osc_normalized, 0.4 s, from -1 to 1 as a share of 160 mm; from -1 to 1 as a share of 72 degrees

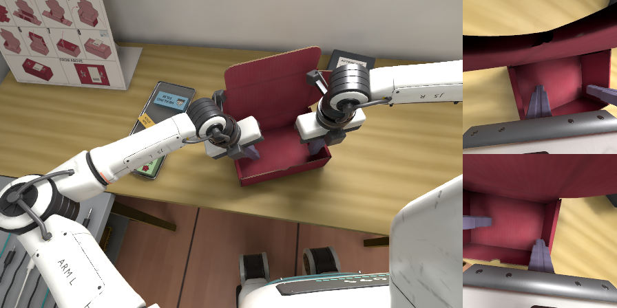R 429 -60 43, 1 -2 -100, 15 -99 2, 0. L 441 95 16, 6 -37 -93, 12 -92 37, 0. Base. Camera 185 133 643, 39 4 -92, -8 -99 -8

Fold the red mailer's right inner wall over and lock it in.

[-0.005, 0.008, 0.037, 0.012, 0.004, 0.000, 0.92, 0.000, 0.000, 0.000, 0.000, 0.000, 0.000, 0.99, 0.000, -0.002, -0.001]
